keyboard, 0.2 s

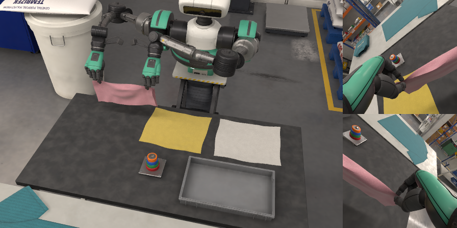R -325 964 1305, -1 100 2, -20 2 -98, 0, tips 15 39 123, 16 54 124, 6 45 66, -10 42 58, -22 41 53. L -97 959 1254, -1 100 0, 21 0 98, 0, tips 15 -38 123, 16 -54 124, 6 -44 66, -10 -42 58, -22 -41 53. Base. Camera 1193, 1 67 74, 100 -1 0

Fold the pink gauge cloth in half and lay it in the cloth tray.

R> s1 B -1 6 0.0
